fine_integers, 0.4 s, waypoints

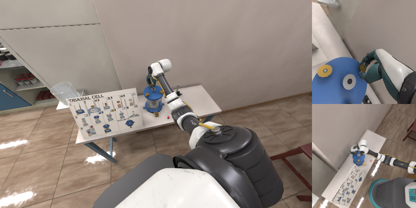R 588 -389 189, -1 -1 -100, 99 11 -1, 20, tips 14 30 123, 23 66 125, 6 64 124, -10 40 63, -21 39 57. Base. Head -35 50. Camera 59 -51 714, 52 -37 -77, -58 -81 0
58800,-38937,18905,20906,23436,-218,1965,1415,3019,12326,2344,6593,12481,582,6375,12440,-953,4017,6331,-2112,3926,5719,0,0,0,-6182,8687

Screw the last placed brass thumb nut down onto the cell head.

58896,-38822,19025,29345,11219,-96,387,1799,5051,11612,2244,5543,12186,572,5444,12067,-953,4017,6041,-2087,3961,5448,-1,3,1,-6186,8687
